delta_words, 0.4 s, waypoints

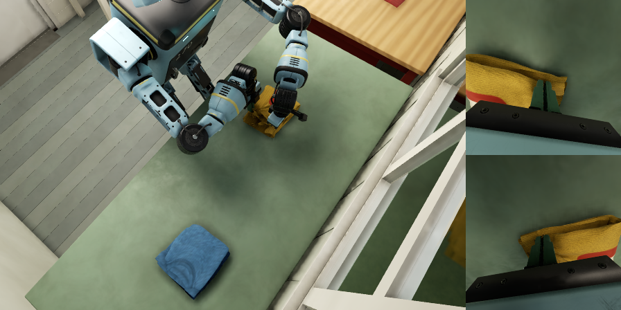R 42 1144 666, 13 99 -9, 61 -1 79, 4. L 147 1145 588, -4 100 4, -61 1 -79, 4. Base. Camera 1180, -3 93 37, 100 3 0

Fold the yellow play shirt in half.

R left 4 up 4 near 3 tipaway 0 close 4 L right 4 up 5 near 9 tipaway 0 close 4 B500500500
